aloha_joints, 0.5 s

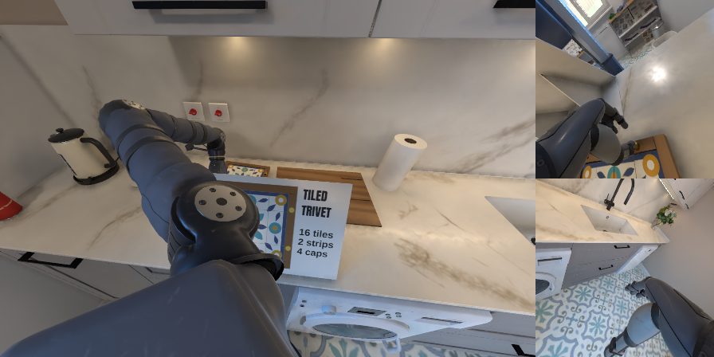R joints 13 63 27 121 69 -103 17, 425 -441 277, 0 0 -100, 100 0 0, 96, tips 15 -12 123, 21 106 124, 4 106 125, -13 107 122, -28 104 102. L joints 68 115 -107 84 124 -88 -155, 97 613 54, 0 1 -100, 36 93 1, 14, tips 15 -27 124, 15 -67 126, 6 -44 73, -10 -40 66, -22 -39 58. Torso joints 822. Base. Head 66 43. Camera 83 73 598, 30 67 -68, 91 -41 0
[1.191, 2.003, -1.862, 1.459, 2.157, -1.533, -2.697, 0.14, 0.015, -0.027, 0.124, 0.015, -0.067, 0.126, 0.006, -0.044, 0.073, -0.010, -0.040, 0.066, -0.022, -0.039, 0.058, 0.230, 1.094, 0.467, 2.108, 1.196, -1.792, 0.288, 1.00, 0.015, -0.012, 0.123, 0.021, 0.106, 0.124, 0.004, 0.106, 0.125, -0.013, 0.107, 0.122, -0.028, 0.104, 0.102, 0.822, 0.000, 0.000, 0.000, 1.150, 0.752]

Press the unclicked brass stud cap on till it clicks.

[1.203, 1.955, -1.930, 1.407, 2.181, -1.502, -2.736, 0.14, 0.015, -0.027, 0.125, 0.015, -0.068, 0.125, 0.006, -0.044, 0.073, -0.010, -0.041, 0.066, -0.022, -0.039, 0.060, 0.251, 1.109, 0.440, 2.116, 1.202, -1.791, 0.311, 1.00, 0.015, -0.012, 0.123, 0.021, 0.106, 0.124, 0.004, 0.106, 0.125, -0.013, 0.107, 0.122, -0.028, 0.104, 0.102, 0.820, 0.000, 0.000, 0.000, 1.150, 0.752]
